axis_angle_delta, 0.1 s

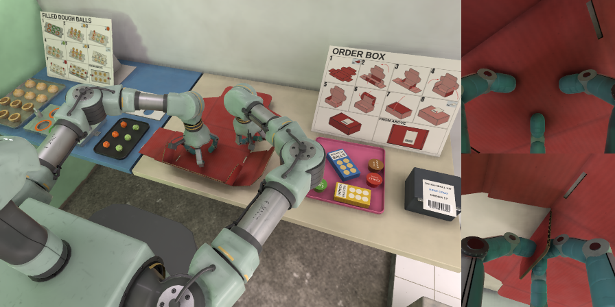R 640 -119 849, 29 -1 -96, 4 100 1, 0, tips 0 -11 132, 6 4 133, -5 4 132. L 544 38 805, 1 -1 -100, 7 100 -1, 53, tips 0 33 134, 30 -17 135, -30 -18 135. Base. Camera -17 -370 1593, 58 30 -76, 37 -92 -8

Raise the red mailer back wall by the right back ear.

right position: -1.6 0.0 0.3; rotation: -0.40 -0.91 0.00 0.9; gripper: 1.2; thumb: 0.0 1.7 -1.4; index: -2.0 -1.2 -2.3; middle: 2.2 -1.3 -2.3
left position: -0.2 0.1 -2.4; rotation: 0.76 0.57 0.31 1.0; gripper: 6.3; thumb: 0.0 0.2 0.3; index: 0.8 -1.4 0.7; middle: 0.0 0.4 0.3
base: 0.0 0.0 0.0
